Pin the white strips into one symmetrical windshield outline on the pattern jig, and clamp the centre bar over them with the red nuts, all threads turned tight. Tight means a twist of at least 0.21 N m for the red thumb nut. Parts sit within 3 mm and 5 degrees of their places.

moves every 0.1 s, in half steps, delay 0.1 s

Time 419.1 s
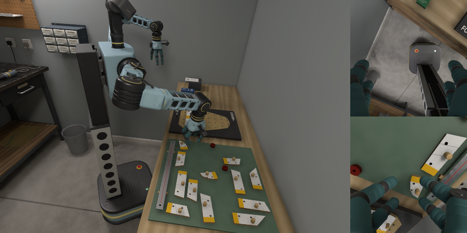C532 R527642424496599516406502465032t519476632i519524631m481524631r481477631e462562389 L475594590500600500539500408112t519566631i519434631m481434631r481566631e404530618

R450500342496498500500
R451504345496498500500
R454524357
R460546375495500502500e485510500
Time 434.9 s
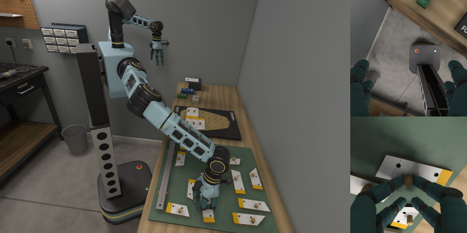C532 R531658356486599496525500403010t519487631i519513631m481510631r481490631e478571391 L475594590500600500539500408112t519566631i519434631m481434631r481566631e404531618

Rt500502499i500498499m500499499r500501499
Rt500505498i500493497m500496497r500504497
Ri500493498
Rt500504499m500497498
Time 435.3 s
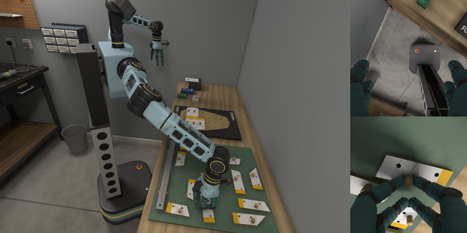C532 R531658356486599496525500403009t519488631i519513631m481507630r481494630e478572391 L475594590500600500539500408112t519566631i519434631m481434631r481566631e404531618

Rr500503499
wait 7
R497494501
R497486501
R497476501
R497464501e483498494
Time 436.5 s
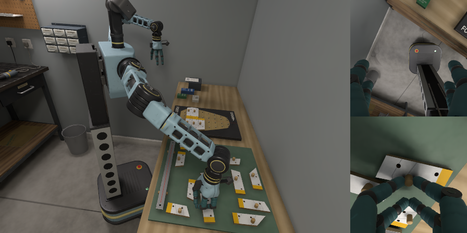C532 R531657356486599496525500403009t519488631i519513631m481507630r481494630e477571391 L475594590500600500539500408112t519566631i519434631m481434631r481566631e404531618

R497452501
R497444503
R497452501
R498462504
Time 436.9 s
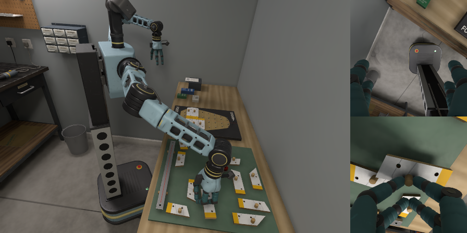C532 R531649356486599496525500403009t519488631i519513631m481507630r481494630e473570390 L475594590500600500539500408112t519566631i519434631m481434631r481566631e404531618

R501464518
R504460539
R509466572500502500500
R512480600
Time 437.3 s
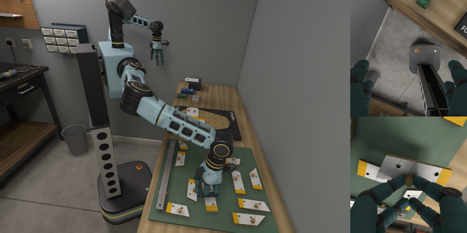C532 R532643361486599496525500403009t519488631i519513631m481507630r481494630e470568390 L475594590500600500539500408112t519566631i519434631m481434631r481566631e404531618

R518492633502504501500
R522498657
R526498672502504501500e514508502
R527500676502504501500
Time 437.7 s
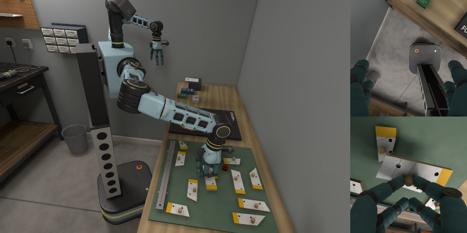C532 R536642382486599496523499403009t519488631i519513631m481507630r481494630e469566389 L475594590500600500539500408112t519566631i519434631m481434631r481566631e404530618

R526498678503504499500
R524500677503504499500
R524498677503504499500
R524500677502504501500
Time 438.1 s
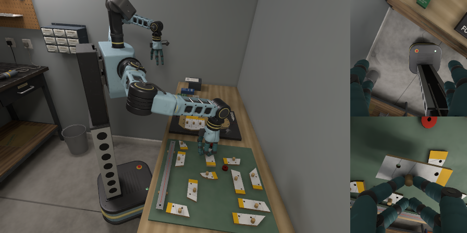C532 R541642415486599496521499402009t519488631i519513631m481507630r481494630e478570391 L475594590500600500539500408112t519566631i519434631m481434631r481566631e404531618

R526500678502504501500
R526500678502504501500
R526498678503504499500
R525498675503504499500e603538574
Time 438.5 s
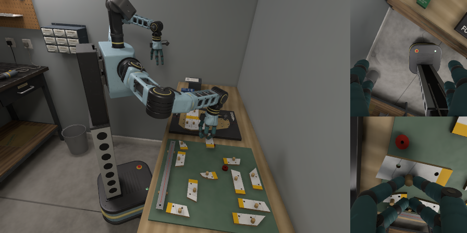C532 R546642445486599497519500402009t519488631i519513631m481507630r481494630e495577399 L475594590500600500539500408112t519566631i519434631m481434631r481566631e404531618

R525498675503504499500e602534589
R525498675e599532603
R525498675500504500500
R527498676501504498500
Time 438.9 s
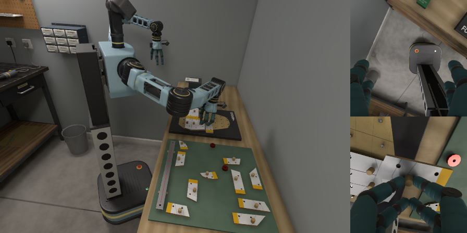C532 R551642475485599497517500401009t519488631i519513631m481507630r481494630e512583416 L475594590500600500539500408112t519566631i519434631m481434631r481566631e404530618

R525498675501504498500
R525500671
R522502657501504498500
R519508635
